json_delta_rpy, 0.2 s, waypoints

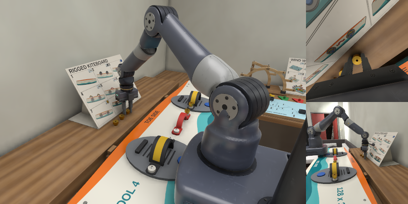R 567 -267 17, 0 0 -100, -45 -89 0, 26. Base. Camera 83 482 477, 37 -83 -42, -91 -42 3

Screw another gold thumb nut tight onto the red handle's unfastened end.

{"arm": {"position": {"x": -8.0, "y": 2.5, "z": 12.1}, "rotation": {"roll": -0.4, "pitch": -0.2, "yaw": 2.8}, "grip": 0.00}}
